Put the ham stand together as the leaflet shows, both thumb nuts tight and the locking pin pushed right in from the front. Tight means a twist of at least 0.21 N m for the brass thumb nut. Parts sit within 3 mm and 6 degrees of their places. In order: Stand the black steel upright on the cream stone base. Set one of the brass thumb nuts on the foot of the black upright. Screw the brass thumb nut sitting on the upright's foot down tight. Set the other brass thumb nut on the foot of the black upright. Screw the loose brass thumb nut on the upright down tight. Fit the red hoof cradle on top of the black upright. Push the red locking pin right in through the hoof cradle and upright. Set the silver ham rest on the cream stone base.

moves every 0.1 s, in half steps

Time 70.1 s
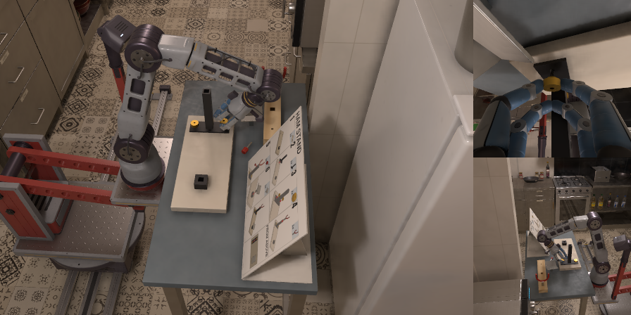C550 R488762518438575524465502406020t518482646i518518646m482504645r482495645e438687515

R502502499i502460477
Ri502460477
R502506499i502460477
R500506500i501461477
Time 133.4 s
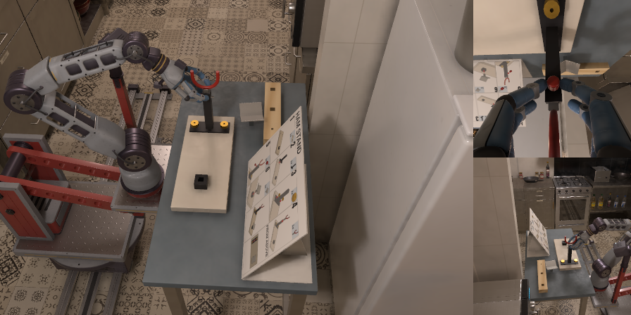C550 R474734518573568493510500600016t518486647i518519647m482533647r482466647e339719509

Rt500495500i500505500m500506500r500494500
Rt500491500i500508500r500494500
Rt500488500m500504500r500496500
Rm500501500r500499500
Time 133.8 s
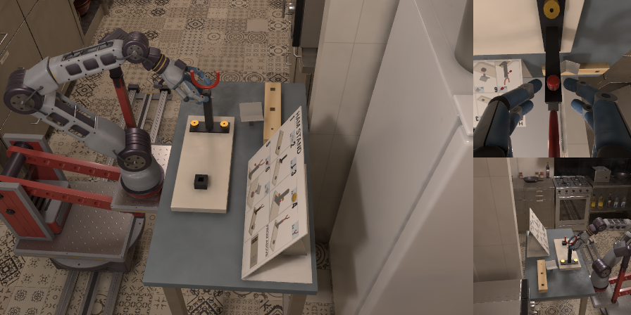C550 R474734518573568493510500600031t518478647i518525647m482538647r482461647e339719509

Rm500499500r500502500
Rm500498500
Rm500497500r500503500
Rm500496500r500503500
Rm500496500r500503500
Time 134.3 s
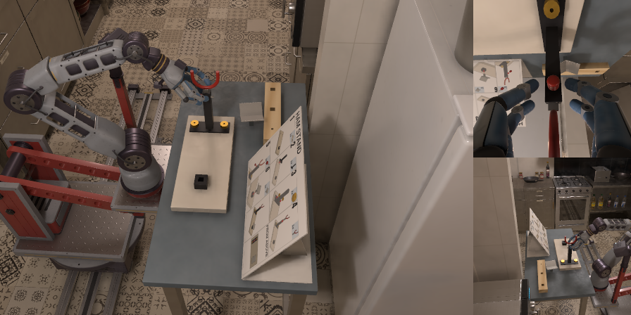C550 R474734518573568493510500600038t518473647i518527647m482535647r482464647e339719509

Rr500503500
R496500500m500497500r500504500
R487500500m500497500
R470500501m500496500r500504500
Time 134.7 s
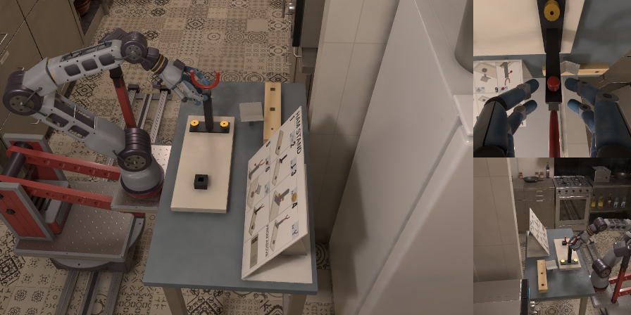C550 R472734518573568493510500600038t518473647i518527647m482532647r482468647e338720508

R453500505r500503500
R447500505m500497500r500503500
R452500505m500497500r500503500
R468500502r500503500
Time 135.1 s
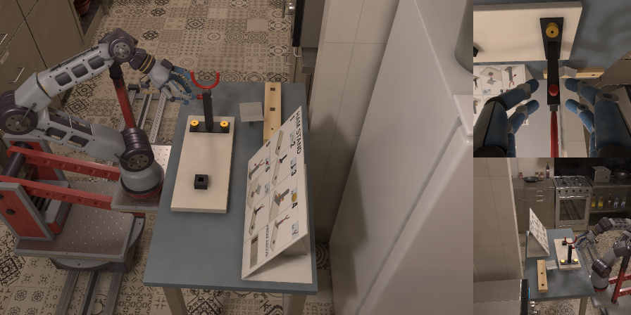C550 R463734519573567493510500600038t518473647i518527647m482528647r482471647e335726494

R485500501
hold
hold
hold
B500503500
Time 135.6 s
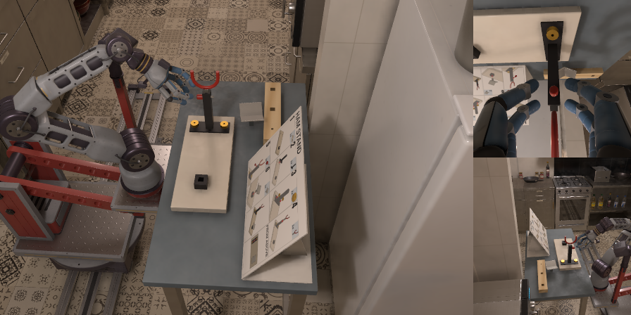C550 R462734519573568493510500600038t518473647i518527647m482527647r482473647e336727489

B500515500
B500532500
B499548500
B499556499
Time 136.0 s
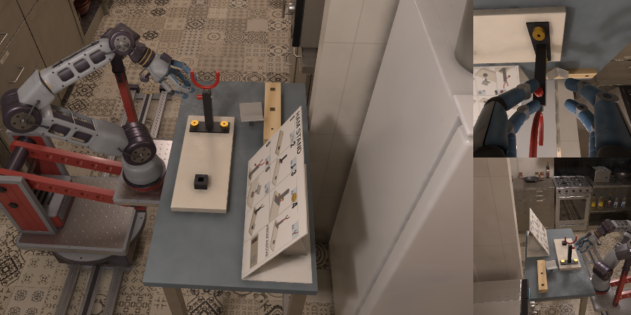C550 R463734530573568493510500600038t518473647i518527647m482527647r482473647e336727499

B500555499
B500546500
B499531500
hold
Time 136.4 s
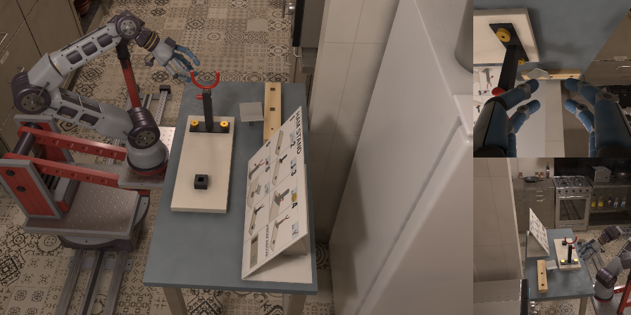C550 R464734549573568493510500600038t518473647i518527647m482527647r482473647e338727518

hold
hold
hold
hold
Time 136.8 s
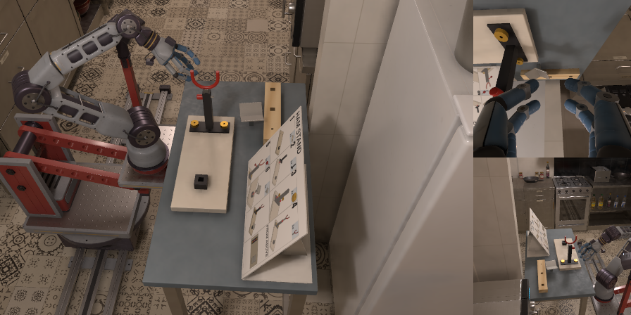C550 R464734549573568493510500600038t518473647i518527647m482527647r482473647e338727518

hold
R517506498497502508500t500499500i500501500m500501500r500499500
R539514497495504518500t500495500i500505500m500504500r500496500
R570524493492504530500t500492500i500508500m500508500r500492500
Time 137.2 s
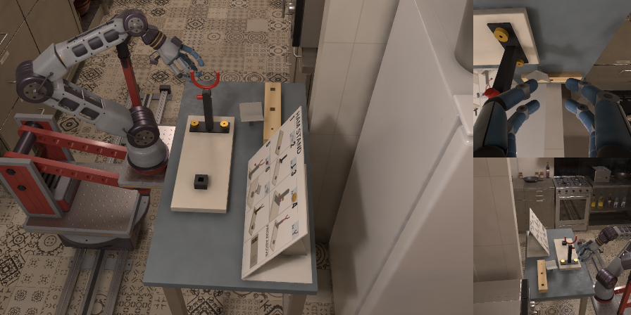C550 R469736548568573490511503599043t518470647i518529647m482529647r482471647e340723526

R589530486492502539500t500490500i500511500m500510500r500490500
R607540478496500546500t500489500i500512500m500512500r500488500
R613542468500498551500t500489500i500512500m500512500r500488500
R615544458503494552500t500489500i500512500m500512500r500488500
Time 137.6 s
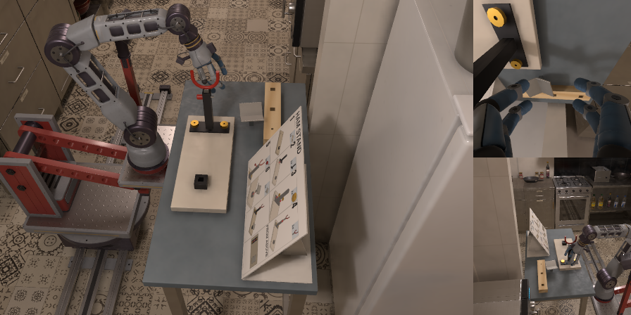C550 R489744543540591489509508599069t518457647i518543647m482542647r482458647e366704546

R613544448507490552500t500489500i500512500m500512500r500488500
R609544441508488549500t500488499i500512499m500512499r500488499
R605546436509488547500t500488499i500512499m500512499r500488499
R587546445509490538500t500490500i500511500m500511500r500489500
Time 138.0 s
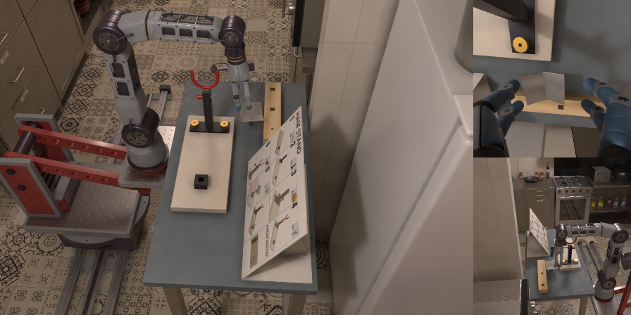C550 R507751533512599496499504600094t518444647i518555647m482555647r482445646e407695549

R560544462508492525500t500494500i500507500
R531534481504496513500t500497500
R512518492
R504504498498500501500
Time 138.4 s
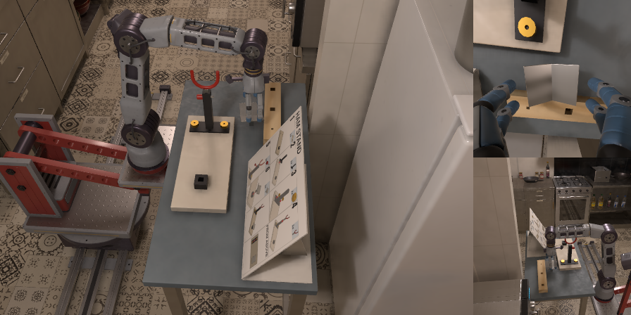C550 R515758528499600501496499600107t518438647i518562647m482562647r482438647e423696546

hold
hold
R500506500
R499514498
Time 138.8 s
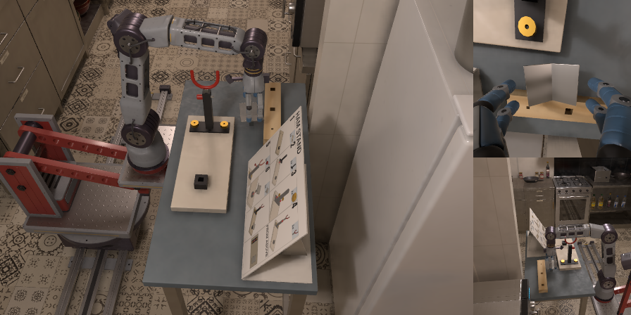C550 R515759528499600500495500600107t518438647i518562647m482562647r482438647e423696546

R497528499
R497536499
R500540500500498500500
R500534500
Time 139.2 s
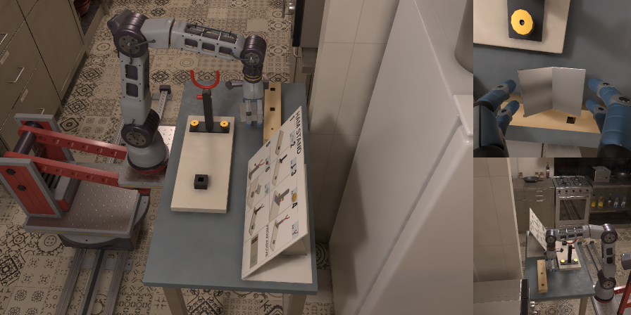C550 R515766528499600500495500600107t518438647i518562647m482562647r482438647e423696546

R500524500
R500512500
hold
R500502500
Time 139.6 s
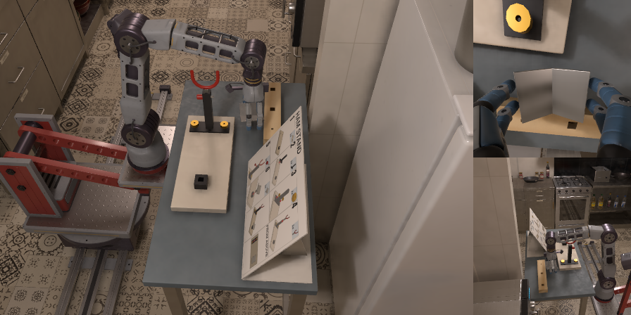C550 R515768528499600500495500600107t518438647i518562647m482562647r482438647e424696546

hold
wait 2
Rt500506500i500497500m500497500r500503500
Rt500509500i500494500m500494500r500506500
Rt500512500i500491500m500491500r500510500
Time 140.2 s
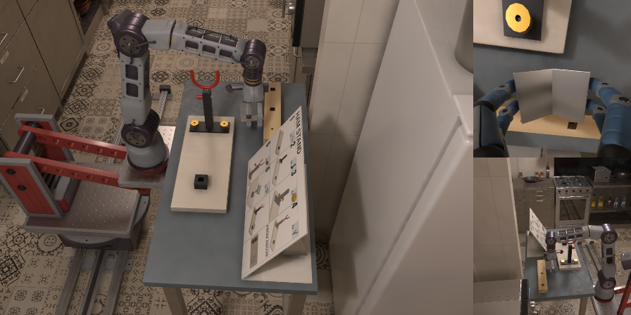C550 R515768528499600500495500600097t518445647i518558647m482559647r482441647e423696546

Rt500509500i500489500m500489500r500511500
Ri500488500m500489500r500511500
Rt500503500i500490500m500489500r500510500
Rt500494500i500498500m500498500r500502500
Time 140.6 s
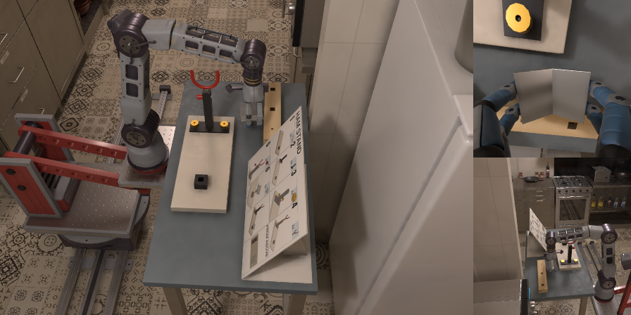C550 R515768528499600500495500600080t518451647i518547647m482547647r482453647e423696546

Rt500499500i500494500m500495500r500506500
Rt500506501i500488500m500490500r500511500
Ri500486500m500487500r500514500
R500496500t500515499i500480498m500481498r500520498
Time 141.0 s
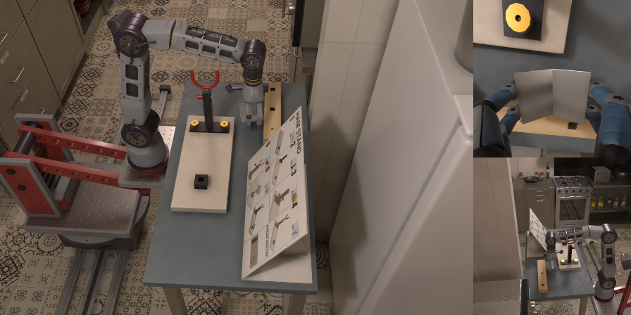C550 R515768528499600500495500600078t518449647i518544647m482543647r482457647e424696546

R500488500
R500476500t500514499m500484498r500517498
R500462500
R500456500r500514499
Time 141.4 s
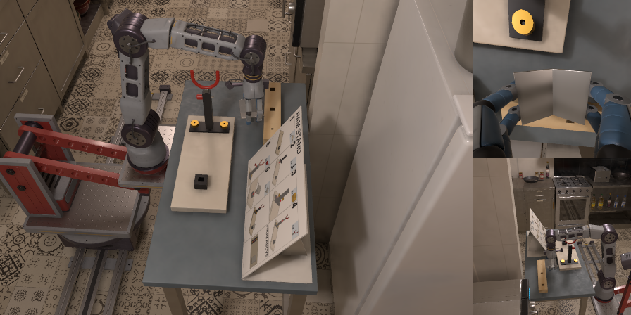C550 R515763528499600500495500600075t518451646i518542646m482541646r482459646e423696546

R500462500
R500476500
R500488500
hold
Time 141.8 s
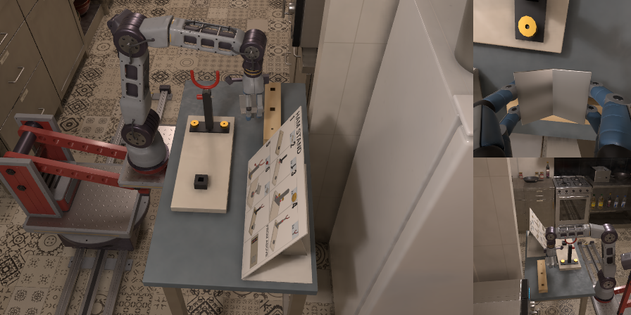C550 R515759528499600500495500600075t518451646i518542646m482541646r482459646e423696546

hold
R500498482500510500500
R500496458500520500500
R495492420501538502500
R485488394502552504500
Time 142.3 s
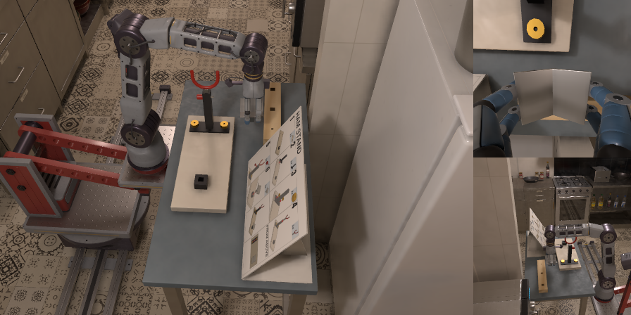C550 R515759520499600500508500600075t518451646i518542646m482541646r482459646e424696545

R467484381503564505500
R449482385503568505500
R435482393501570506500t500512500i500484499m500487500
R430482401499570507500
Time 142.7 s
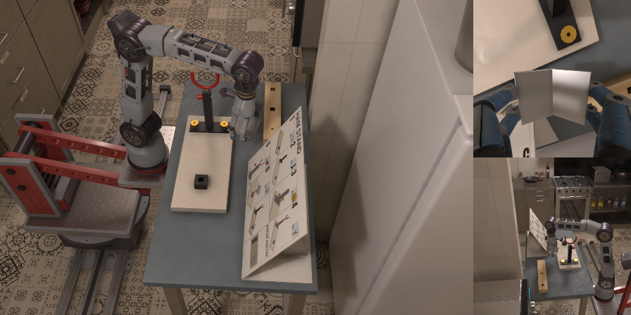C550 R506756497496600504551499586075t518451646i518542646m482541646r482459646e425697540

R427482404498570505500
R426480407497570504500m500485499
R427480409496570502500
R427482409494570501500
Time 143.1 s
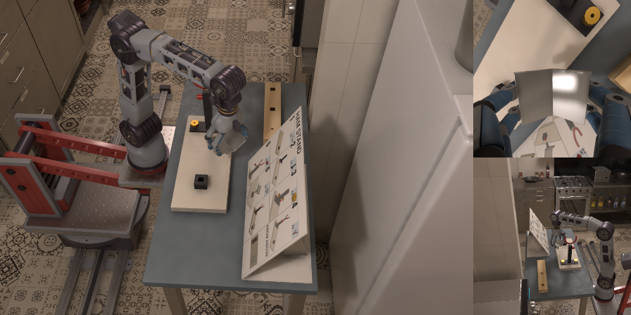C550 R491752479496600505586501552076t518451646i518542646m482542646r482459646e423696537

R426486411494570501500
R426488416494568501500
R433496426496562500500
R444502438496552500500
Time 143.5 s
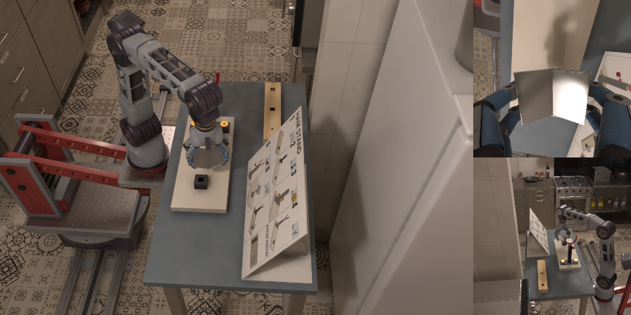C550 R478750463498600504599502512076t518451646i518542646m482541646r482459646e420697533

R464512462497532499500
R482516482498514501500
R496512495498504501500
hold
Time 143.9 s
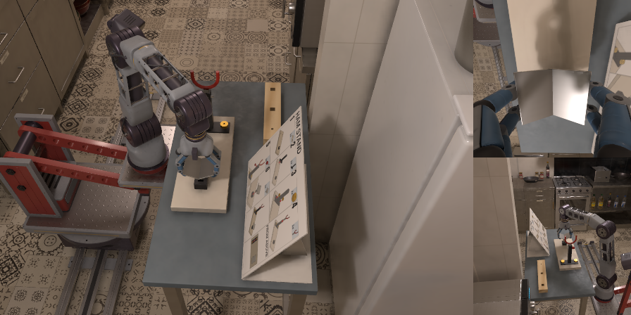C550 R472753456499600503600502492076t518451646i518542646m482541646r482459646e420697532

hold
hold
R497500499
R497502499500502500500
R497506499
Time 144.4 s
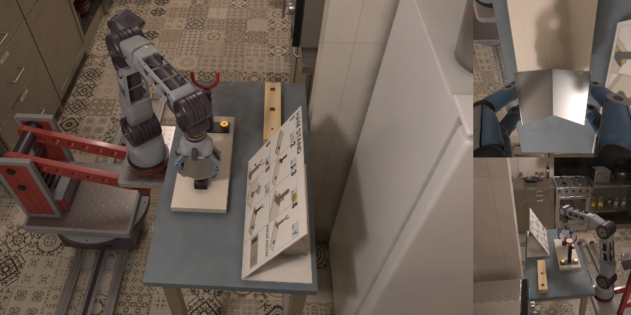C550 R472754456498600503600502491076t518451646i518542646m482541646r482459646e420697532

R499506498
R499504498
hold
hold
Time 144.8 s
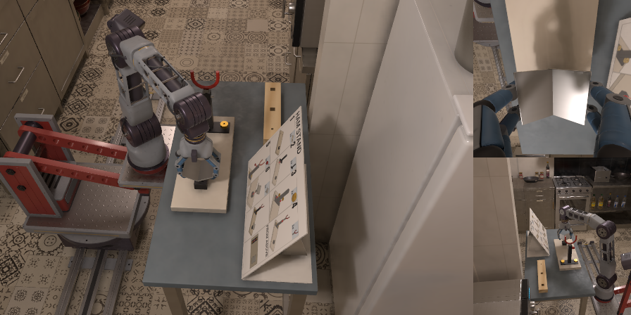C550 R471755456498600503600502491076t518451646i518542646m482541646r482459646e420697532

hold
R499498503
R499500503
R501502502
R500506500
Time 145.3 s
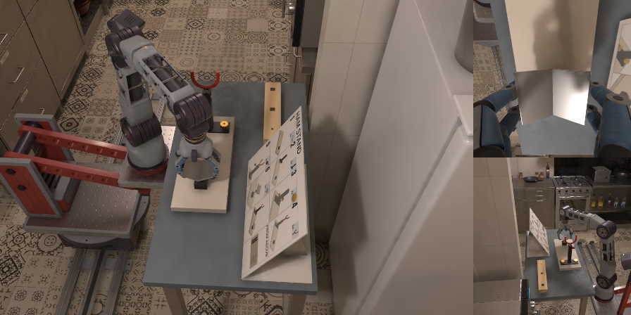C550 R471755456499600502600502491076t518451646i518542646m482541646r482459646e419697533

R500506500
R500504500
hold
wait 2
R500502500
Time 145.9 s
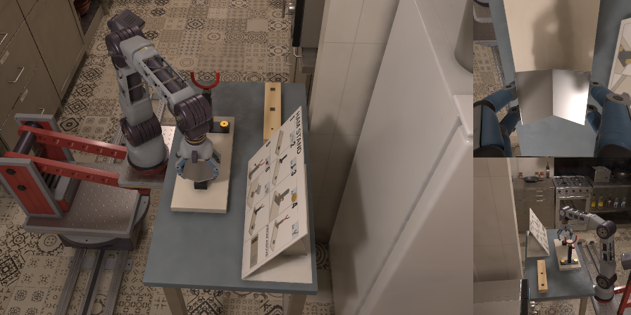C550 R471757456498600503600502491076t518451646i518542646m482541646r482459646e419697533

R500508500
R500514500
R500516500
R500516500
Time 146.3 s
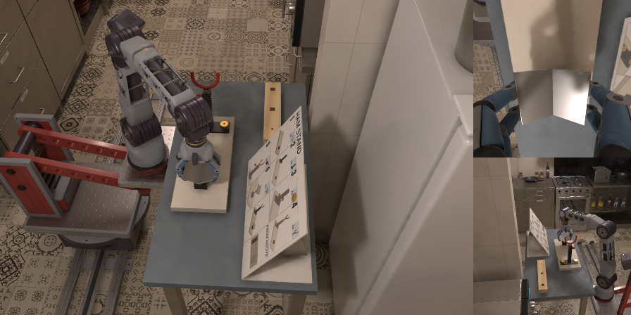C550 R471759456498600502600502491076t518451646i518542646m482541646r482459646e419697533

R500512500
R500508500
R500506500
hold
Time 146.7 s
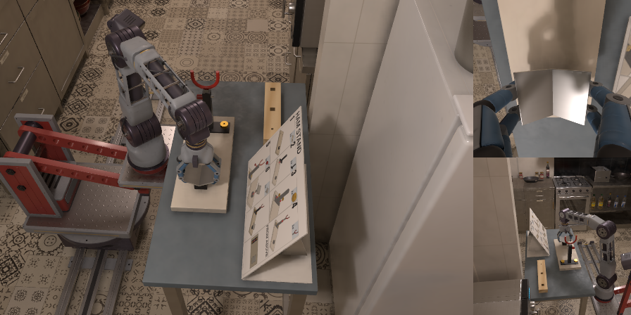C550 R471761456499600502600502491075t518451646i518542646m482541646r482459646e419697533

hold
R498504501t500509500i500487499m500489500r500510499
Rt500503500i500496500m500496500r500504500
Rt500499500i500500501m500500501r500500501
R500502500i500501500m500501500r500499500
Rt500499500
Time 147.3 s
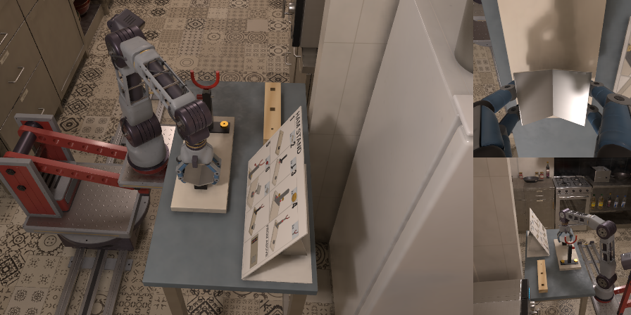C550 R471762456499600503600502491080t518449646i518544646m482544646r482457647e419697533

Ri500499500r500500499
Rt500497500i500502500m500502500r500498500
Rt500494500i500508500m500508500r500491500
Rt500489500i500514500m500515500r500484500
Rt500490500i500514500m500515500r500484500
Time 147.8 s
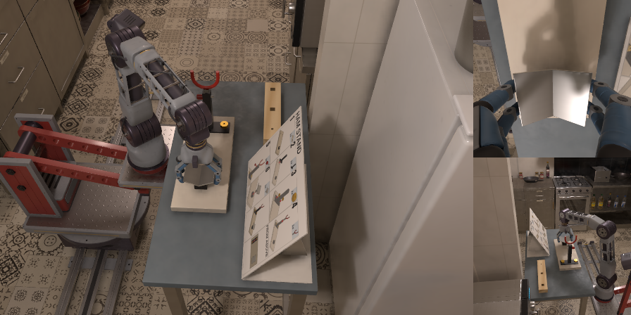C550 R471762456498600503600502491098t518440646i518554647m482554646r482446646e419697533

Rt500494500i500509500m500510500r500490500
Rt500500501m500504500
Rt500502500
Rt500503500
R500498500
R500492500
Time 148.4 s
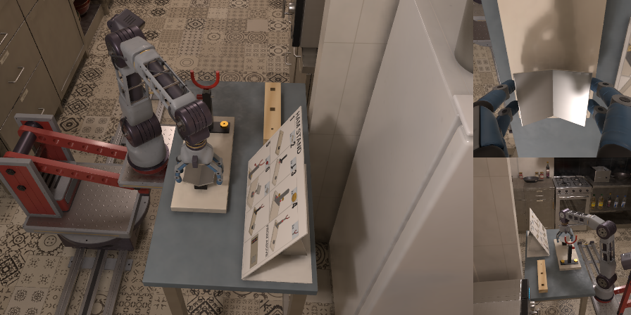C550 R471762456498600503600502491105t518439647i518560647m482560646r482440646e419697533

R500480500
R498460501
R496440500
R487424502
